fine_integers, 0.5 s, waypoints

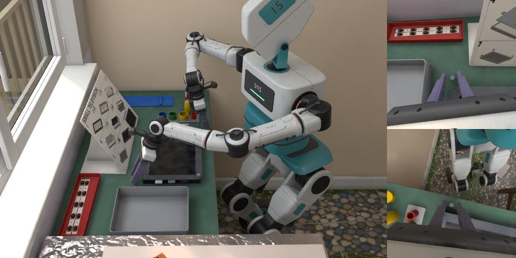R 240 -251 780, -23 8 -97, 35 94 0, 34. L 660 -65 783, 42 -13 -90, -31 -95 0, 34. Base. Camera 1020 1228 1949, -35 -73 -58, -90 44 -1
24005,-25124,78044,-5141,-28563,-616,3389,65952,-6516,78294,29633,-4656,6814,3370,0,0,0

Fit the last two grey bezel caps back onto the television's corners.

24146,-24997,75435,-5146,-28558,-615,3389,65968,-6665,75561,29554,-4614,6821,3370,2,0,-5
